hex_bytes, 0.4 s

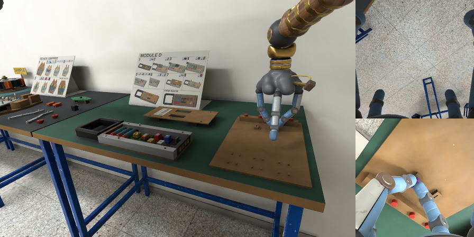R 318 276 637, 4 100 -2, -89 4 45, 0, tips 0 -10 178, 140 0 163, 0 10 179, -140 0 163. L -1096 89 809, 0 100 0, 91 0 -42, 195, tips 0 110 179, 110 0 179, 0 -110 179, -110 0 179. Base. Camera 306, -2 35 93, 100 6 0

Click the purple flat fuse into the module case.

908917649800800800FFF8008008007AE80083580080080087F800856800800800800800800000800800800800800800800800800800800800800800800
